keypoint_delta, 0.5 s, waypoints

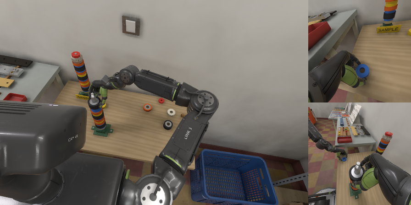R -191 596 437, -32 86 -39, -77 0 64, 34, tips 15 12 124, 15 77 126, 6 45 63, -10 42 56, -22 42 51. L -481 853 406, 36 92 15, 39 0 -92, 31, tips 15 -14 124, 15 -77 126, 7 -43 74, -10 -40 66, -21 -39 59. Base. Camera 868, 10 79 60, 99 -13 0

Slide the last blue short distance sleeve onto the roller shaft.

R498520501493501509515501486t501515498i501485497m500499500r500500500l501499501 L501502499491499517506499483t500487499i501513498m500500497r500500498l500500498 B500500500
